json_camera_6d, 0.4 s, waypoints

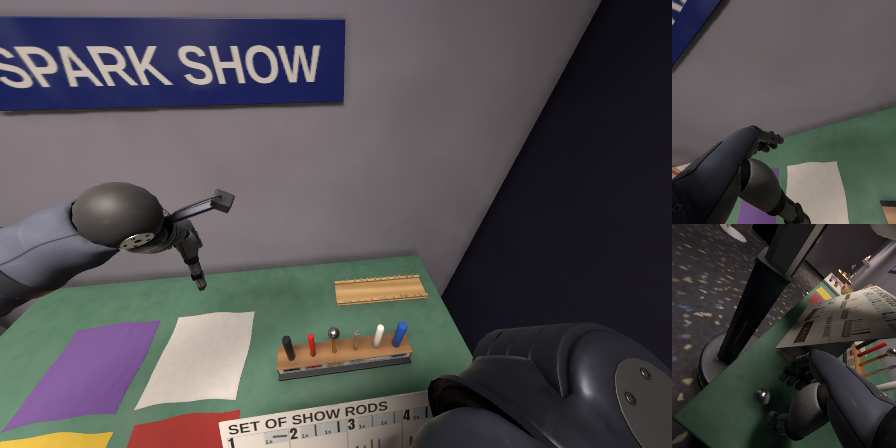R 362 500 461, 0 77 64, -97 16 -18, 45, tips 15 17 124, 21 77 125, 4 77 125, -13 78 122, -28 80 109. L -277 77 449, 0 77 64, 50 55 -66, 96, tips 15 12 123, 21 -106 124, 4 -106 125, -13 -107 122, -28 -104 102. Base. Head -30 40. Camera 1552, 0 -77 -64
{"right": {"position": [0.362, 0.500, 0.461], "rotation": [0.243, 0.622, -0.744, -0.970, 0.157, -0.185], "gripper": 0.045, "thumb": [0.015, 0.017, 0.124], "index": [0.021, 0.077, 0.125], "middle": [0.004, 0.077, 0.125], "ring": [-0.013, 0.078, 0.122], "little": [-0.028, 0.080, 0.109]}, "left": {"position": [-0.277, 0.077, 0.449], "rotation": [0.863, -0.325, 0.387, 0.505, 0.555, -0.661], "gripper": 0.096, "thumb": [0.015, 0.012, 0.123], "index": [0.021, -0.106, 0.124], "middle": [0.004, -0.106, 0.125], "ring": [-0.013, -0.107, 0.122], "little": [-0.028, -0.104, 0.102]}, "base": [0.000, 0.000, 0.000], "head": [-0.529, 0.699]}

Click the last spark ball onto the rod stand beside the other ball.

{"right": {"position": [0.363, 0.509, 0.461], "rotation": [0.243, 0.623, -0.744, -0.970, 0.154, -0.188], "gripper": 0.045, "thumb": [0.015, 0.017, 0.124], "index": [0.021, 0.077, 0.125], "middle": [0.004, 0.077, 0.125], "ring": [-0.013, 0.078, 0.122], "little": [-0.028, 0.080, 0.109]}, "left": {"position": [-0.277, 0.077, 0.449], "rotation": [0.863, -0.324, 0.387, 0.505, 0.555, -0.661], "gripper": 0.096, "thumb": [0.015, 0.012, 0.123], "index": [0.021, -0.106, 0.124], "middle": [0.004, -0.106, 0.125], "ring": [-0.013, -0.107, 0.122], "little": [-0.028, -0.104, 0.102]}, "base": [0.000, 0.000, 0.000], "head": [-0.529, 0.699]}
